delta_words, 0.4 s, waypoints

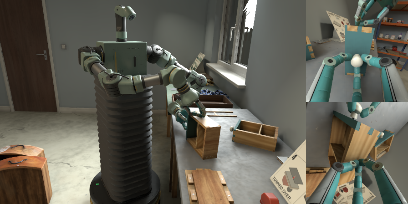R 235 375 948, 57 82 4, 82 -57 7, 0, tips 0 -1 144, 5 7 146, -5 7 146. L 208 466 1057, 26 0 -96, -78 -59 -21, 24, tips 0 20 146, 18 -10 146, -17 -9 146. Base. Camera 1365, 0 31 95, 100 -1 0

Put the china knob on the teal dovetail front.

R down 8 tipleft 1 open 37t500521485i469479471m531478471 L right 2 tipaway 15 tipright 56 close 15t500490496i487508493m513506494 B500500500
